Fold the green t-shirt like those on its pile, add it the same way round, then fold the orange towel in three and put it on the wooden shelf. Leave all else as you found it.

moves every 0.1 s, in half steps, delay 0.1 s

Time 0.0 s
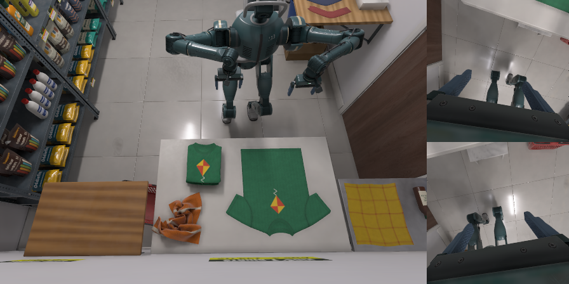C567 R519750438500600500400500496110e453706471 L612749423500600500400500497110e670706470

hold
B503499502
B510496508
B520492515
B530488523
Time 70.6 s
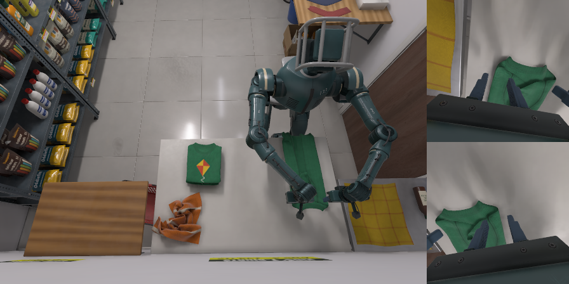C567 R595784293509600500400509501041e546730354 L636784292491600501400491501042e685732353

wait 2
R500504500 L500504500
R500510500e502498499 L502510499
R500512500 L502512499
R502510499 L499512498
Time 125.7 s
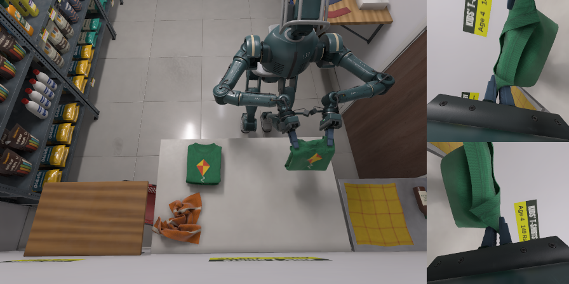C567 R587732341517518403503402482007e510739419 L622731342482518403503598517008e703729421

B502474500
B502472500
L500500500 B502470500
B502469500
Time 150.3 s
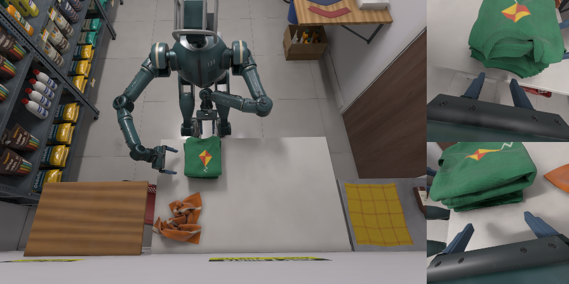C567 R448785346570571500500500400110e381752415 L489787387499571429400500501055e561746403

L491506496
L493504495499500498500
L492504493
L493504492
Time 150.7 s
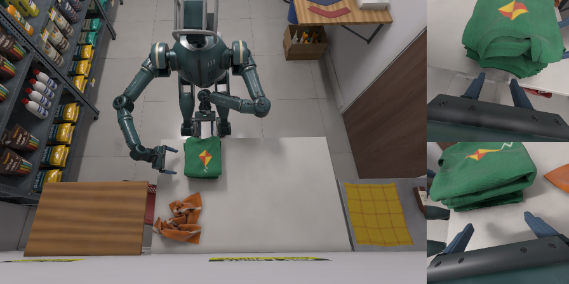C567 R448785346570571500500500400110e381752415 L487788386500571429400500501055e559747403

L495502491
L497502490
L499500489
L499500489
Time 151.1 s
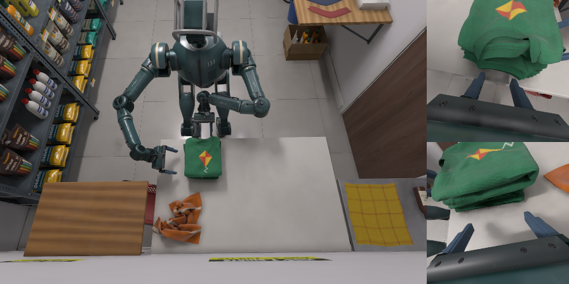C567 R448785347570571500500500400110e381752415 L486789384500571429400500501055e558747403

L499500489
L500500488
L499500487
L499500487
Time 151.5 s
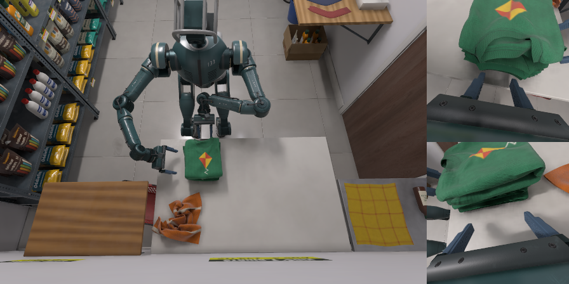C567 R448785346570571500500500400110e381752415 L486789381500571429400500501055e559747403

L499500489e500494500
L500500488e500490500
L500500488
L500500488
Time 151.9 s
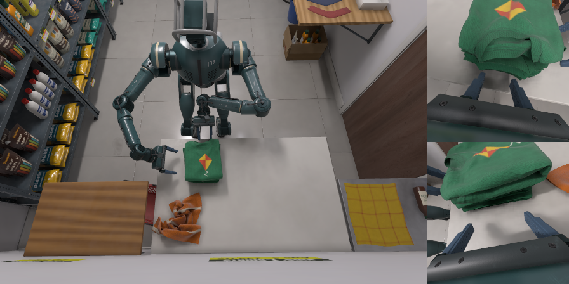C567 R448785347570571500500500400110e381752415 L485789379500571429400500501055e559746403

L500500488
L500500488
L500500488
L500500488
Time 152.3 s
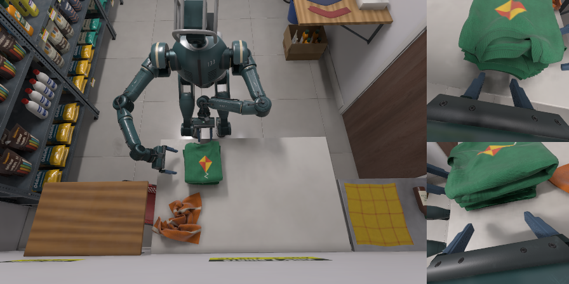C567 R448785346570571500500500400110e381752415 L485789376500571429400500501055e560745403

L499500489
L500500491
L499500494
hold
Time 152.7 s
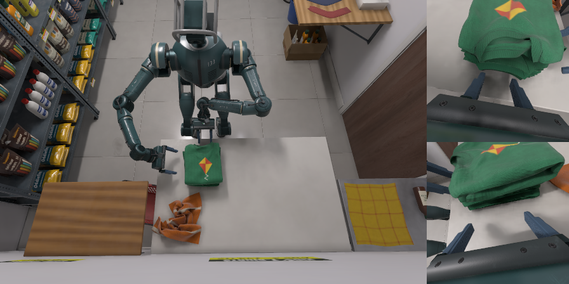C567 R448785346570571500500500400110e381752415 L485789374500571429400500501055e560745403

hold
R488494502500500500495 L501498513503498501496
R474486503499500503500 L502496529
R461476504499500507500 L501492543504500500500
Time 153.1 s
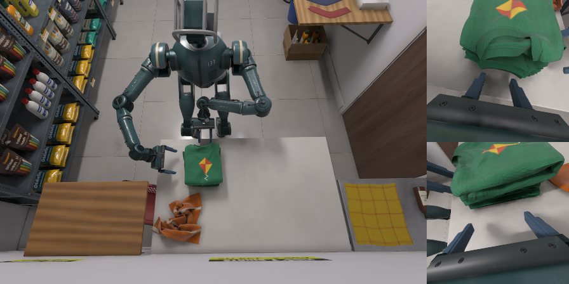C567 R446785347570571500500500400106e380752416 L485788376500571430400500500051e560745403

R456468507501502511495 L504488551507500501500
R466460510502508512500 L504480539509500500500
R482458513506512515495 L506474519511500499500e506478499
R495454515510518517500e492458502 L510466506513500499500e514470501
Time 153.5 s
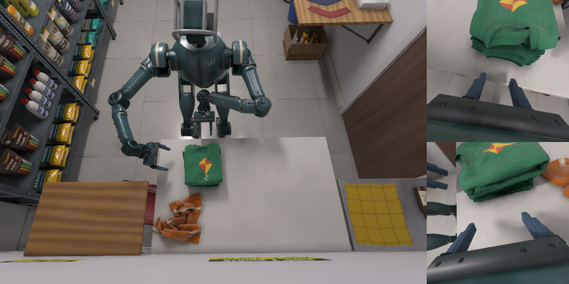C567 R439777348564577498496501400096e376748418 L486785385500575434400500500051e559745403

R501450513510522517495e495470503 L512460500514500501500e518462504
R503450514510522517500e500460500 L513454499514500501500e518450508
R506454515513524518495 L515450498515500498500e520456507
R507450517512524516500 L518448495516500500500e517468509
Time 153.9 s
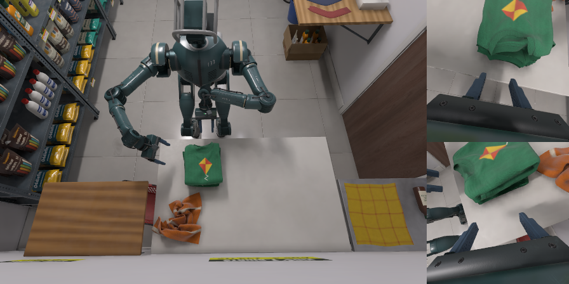C567 R438767352552585495479507403086e375740418 L489775385500582442400500500051e563737404

R510452517512524516495 L518448495514500501500e520460511
R508456514512524516500 L520450495514500501500e521450516
R511458515509524516495 L522452494515500498500e520460514
R515460514508526514500 L524454489515500498500
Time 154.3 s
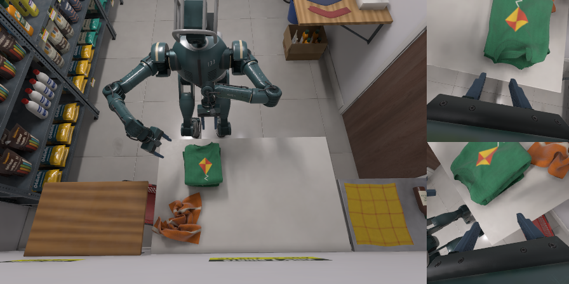C567 R440756355540592494460511409076e377730417 L493764384499588452400500500051e567727406

R519462512505528513495 L525456483514498501500
R525462511504530511500 L531458478516498500500e519480512
R532462512503530510495 L533458472515500498500e520464519
R536466511503530510500 L534458467513500499500e516470516
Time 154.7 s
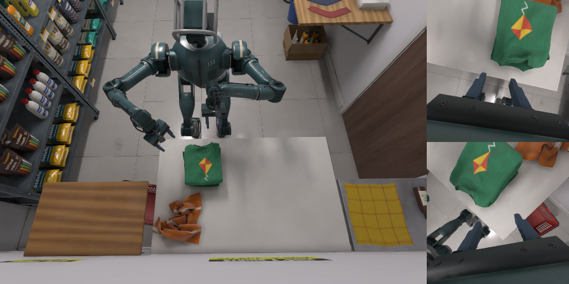C567 R445748358529595489440509421066e381723416 L499754380500593463400500500051e571722409

R539466512504530511495 L538458462514500501500e513484511
R545466511504530511500 L542460456516500500500e508482509
R547468510503528510495 L543460455515500498500e502470512
R544474509503526510500 L540464457513500499500e499474510
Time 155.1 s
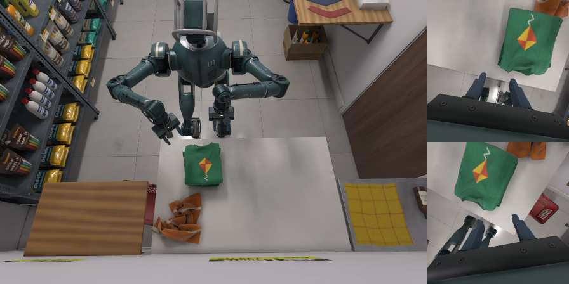C567 R454740361518598487423505437056e390715414 L508745371500597475400500500051e574717412

R540478509502522508495 L535470460512500500500e495476507
R532484507501516506500 L526478469507500501500e495476507
R521488504500512504500 L519484480504500500500e496482505
R511494503 L510492490
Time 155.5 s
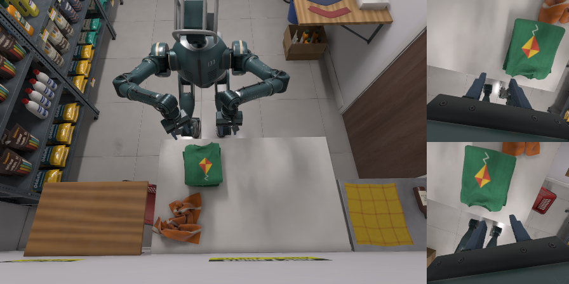C567 R462736363510599486414501450050e399709412 L515739364499598482400499500051e573711414

hold
hold
hold
B501500500
B508499500
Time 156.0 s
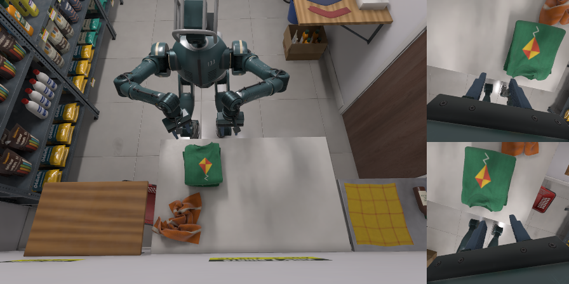C567 R463735363509599486413501451050e401708412 L516738363499598483400499500051e573710414

B521497500
R500502496 B535495500
B547494499
B554493499
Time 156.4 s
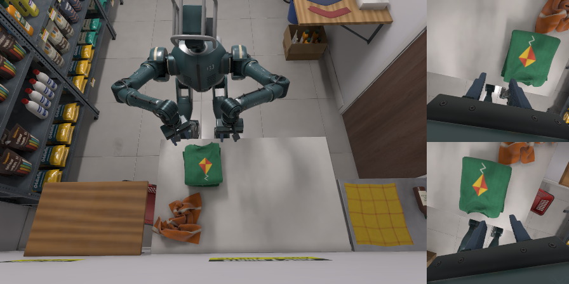C567 R461735352509598485413501451050e400708403 L514738352499598482400499500051e572710406

B557493499
B555493500
B548493500
B538494500
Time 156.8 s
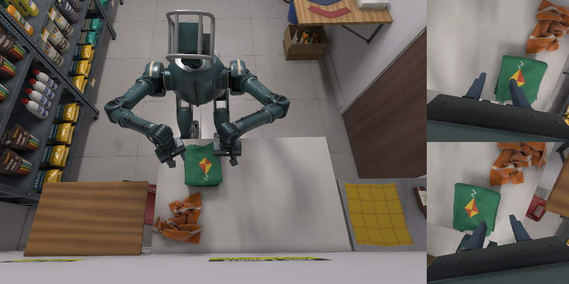C567 R458736327509599486413501451050e396708379 L511738327499599483400499500051e569710381

B526497499
B512499500
hold
hold
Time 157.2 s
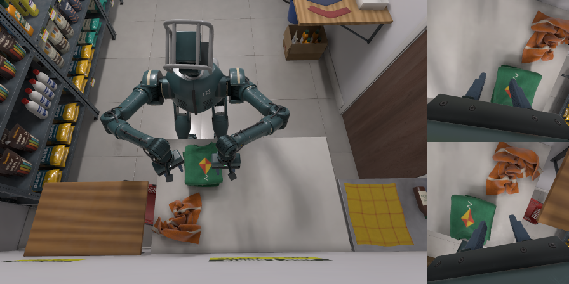C567 R456736317509599486413501451050e394708366 L510738317499599483400499500051e567710368

hold
hold
hold
hold
R494500497500500500495 L493504495500500500495
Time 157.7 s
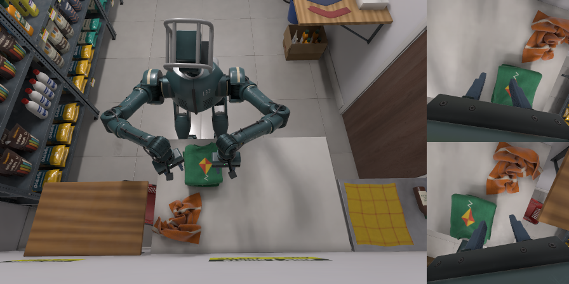C567 R457735318509599486413501451050e395708367 L510738318499598483400499500051e567710369

R486502492501498502500 L484508488502500499500
R479502487501496502494 L473514481504500500495
R474504483503496501500 L466520476504500500495
R468504479504496502500 L459526473504500500500
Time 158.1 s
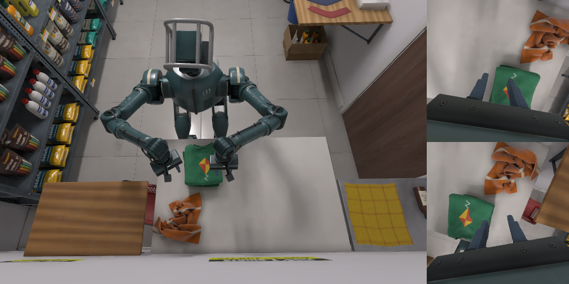C567 R454736316509599486414500450040e394708367 L506740315500599484400500500041e563711367

R464504477502496503500 L455530470504500500500
R466504476502496503500 L455534470504500500500
R467506475504496502500 L456536472504500500500
R471506477504494502500 L459538477506500499500
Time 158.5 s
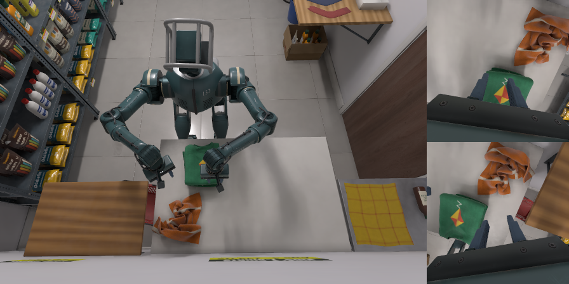C567 R447736311507599489415500447040e393710366 L497746309500599488400500500041e552713362

R473506476502494503500 L461538481507500501500
R477506476502496503500 L463538484
R480508477502498503500 L465540488503500501500
R480508477502498503500 L466544489504502500500
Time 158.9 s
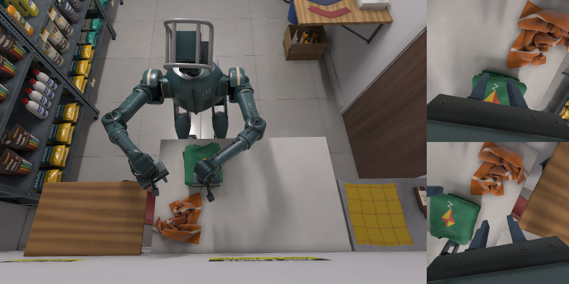C567 R441738306505599491417500444040e395711365 L488755304500600493400500500041e542718359

R479508475502498503500 L467548491e467516494
R482508476502498503500 L470550492503500501500
R485508478 L472550491504498500500
R484510477502498503500 L473554493
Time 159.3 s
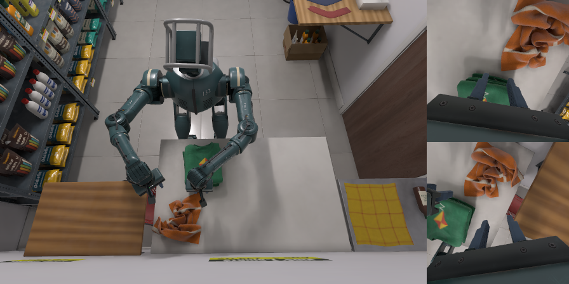C567 R436739300503600493418499442040e398712364 L481765302500600496400500501041e534722357

R486512476 L472556495503500501500
R491510480499498503500 L477550497503500501500
R492508482499498503500 L482544496503500501500
R494506485501498502500 L487534498
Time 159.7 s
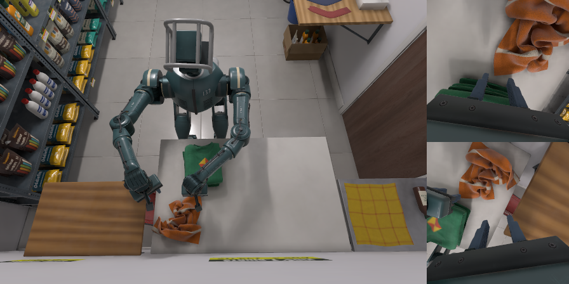C567 R434742295501600494419498441040e403713362 L475777301500600499400500500041e527729356

R497506490 L493526499502500499500
R500502496501500502500 L496512500
hold
hold
